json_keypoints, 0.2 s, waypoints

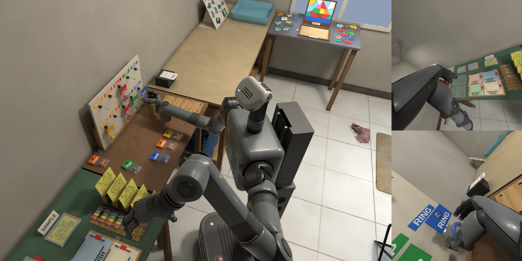R 502 -758 877, 87 -49 -1, -49 -87 0, 54, tips 17 9 123, 26 79 124, 6 80 125, -15 79 121. L 467 387 1355, 0 0 -100, -100 0 0, 96, tips 17 13 122, 29 -106 123, 6 -107 125, -18 -107 121. Base. Camera 414 778 2098, -11 -69 -71, -99 15 1
{"right": {"points": [397.9, -698.9, 877.7, 520.5, -726.1, 876.9, 484.1, -790.2, 877.0], "thumb": [17.0, 9.2, 123.4], "index": [26.5, 79.2, 124.4], "middle": [5.6, 79.8, 124.6], "ring": [-15.5, 79.1, 121.0]}, "left": {"points": [467.1, 386.6, 1474.9, 409.1, 386.6, 1354.9, 525.1, 386.6, 1354.9], "thumb": [16.8, 12.6, 122.0], "index": [29.1, -106.0, 123.5], "middle": [5.6, -106.9, 124.6], "ring": [-18.0, -107.0, 121.0]}, "base": [0.0, 0.0, 0.000]}

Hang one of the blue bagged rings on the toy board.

{"right": {"points": [405.4, -702.9, 875.9, 524.3, -736.5, 874.9, 495.1, -787.8, 875.0], "thumb": [17.3, 18.4, 123.7], "index": [26.5, 74.7, 123.9], "middle": [5.6, 77.2, 123.7], "ring": [-15.4, 77.7, 120.9]}, "left": {"points": [467.2, 386.6, 1474.9, 409.1, 386.6, 1354.9, 525.1, 386.7, 1354.9]}}
